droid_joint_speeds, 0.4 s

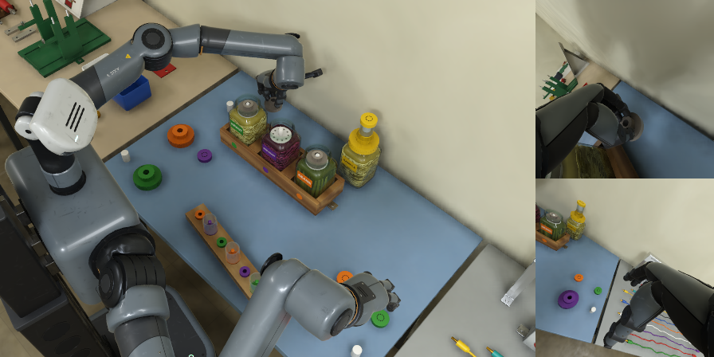R joints -39 76 83 121 100 -97 12, 339 -503 330, 0 0 -100, 100 0 0, 96, tips 17 -13 122, 29 106 123, 6 107 125, -18 107 121. L joints 97 34 -100 50 -99 95 -64, 677 177 80, 1 0 -100, -11 -99 0, 19, tips 17 -29 123, 25 -66 124, 6 -65 124, -13 -42 57. Torso joints 550. Base. Camera -1 -706 1207, 35 47 -81, 81 -58 1

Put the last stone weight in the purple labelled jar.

[0.00, 0.00, 0.00, 0.00, 0.00, 0.00, 0.00, 0.00, 0.000, 0.000, 0.000, 0.000, 0.000, 0.000, 0.000, 0.000, 0.000, 0.000, 0.000, 0.000, 0.26, 0.28, 0.05, 0.42, -0.03, -0.02, -0.32, 0.95, 0.000, 0.000, 0.000, 0.000, 0.000, 0.000, 0.000, 0.000, 0.000, 0.000, 0.000, 0.000, 0.000, 0.000, 0.000, 0.000]
